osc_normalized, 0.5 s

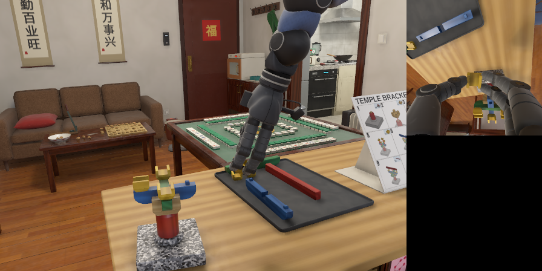R 656 146 184, 21 30 -93, -93 36 -9, 27, tips 0 -25 176, 15 24 178, -15 24 177. Base. Camera 61 411 430, 92 -28 -27, -30 -95 -4

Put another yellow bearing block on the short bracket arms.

[-0.046, 0.548, 0.170, -0.318, 0.257, 0.311, 0.84, 0.000, 0.000, 0.000, 0.000, 0.000, 0.000, 0.000, 0.000, 0.000, 0.000, 0.000, 0.000]
